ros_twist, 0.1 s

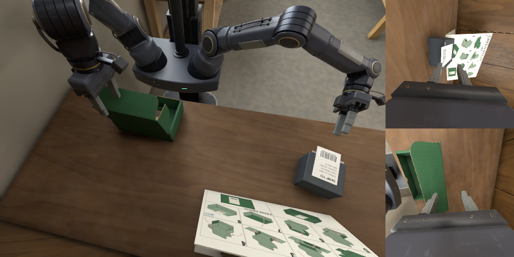R 531 -40 1126, 14 -1 -99, 99 -6 14, 58. L 408 668 965, 91 -22 -34, 33 -8 94, 36. Base. Camera 776 260 1548, -44 -12 -89, -20 98 -4

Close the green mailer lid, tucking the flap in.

right_twist: {linear: {x: -0.025, y: 0.002, z: -0.038}, angular: {x: 0.03, y: 0.19, z: 0.00}}
right_gripper: {position: 0.058}
left_twist: {linear: {x: 0.000, y: 0.000, z: 0.000}, angular: {x: 0.00, y: 0.00, z: 0.00}}
left_gripper: {position: 0.036}
cmd_vel: {linear: {x: 0.000, y: 0.000}, angular: {z: 0.00}}
